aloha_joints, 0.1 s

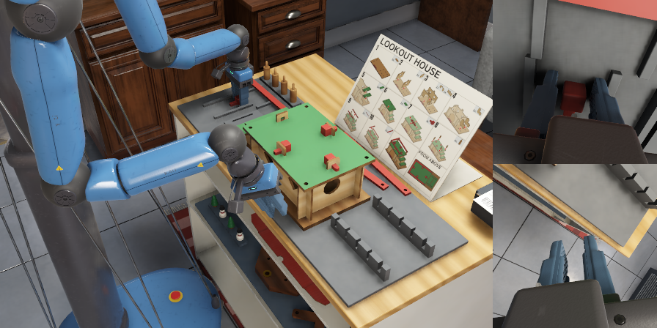R joints -11 -14 118 0 -79 -69, 432 -145 181, 42 9 -90, 90 -19 40, 20. L joints 51 7 73 0 -79 -19, 321 518 29, 0 1 -100, 53 -85 -1, 35. Torso joints 833. Base. Camera 430 -1030 1063, -5 76 -65, 100 3 -5
[0.894, 0.119, 1.272, -0.006, -1.387, -0.337, 0.37, -0.194, -0.251, 2.067, 0.007, -1.372, -1.206, 0.21, 0.833, 0.000, 0.000, 0.000]

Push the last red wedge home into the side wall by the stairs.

[0.894, 0.119, 1.271, -0.006, -1.386, -0.337, 0.00, -0.193, -0.251, 2.067, 0.007, -1.372, -1.206, 0.21, 0.833, 0.000, 0.000, 0.000]
